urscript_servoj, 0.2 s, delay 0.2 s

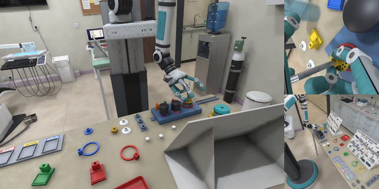R joints -36 60 128 3 -53 -143, 456 283 940, 59 39 -71, -80 17 -57, 64, tips 0 -84 147, 14 -5 148, -13 -17 93, -9 11 148, -75 -24 147. Torso joints 914. Base. Camera 1064 8 1319, -87 7 -48, 12 99 -7
servoj([-0.6369, 1.0433, 2.2373, 0.0438, -0.9259, -2.5038])
rq_move(153)
set_thumb([0.000, -0.084, 0.147])
set_index([0.014, -0.005, 0.148])
set_middle([-0.013, -0.017, 0.093])
set_ring([-0.009, 0.011, 0.148])
set_little([-0.075, -0.024, 0.147])
set_torso([0.914])
set_base([0.000, 0.000, 0.0000])

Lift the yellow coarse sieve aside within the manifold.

servoj([-0.6357, 1.0051, 2.2612, 0.0425, -0.9119, -2.5039])
rq_move(177)
set_thumb([0.000, -0.084, 0.146])
set_index([0.006, 0.000, 0.145])
set_middle([-0.013, -0.017, 0.094])
set_ring([-0.002, 0.006, 0.144])
set_little([-0.076, -0.024, 0.147])
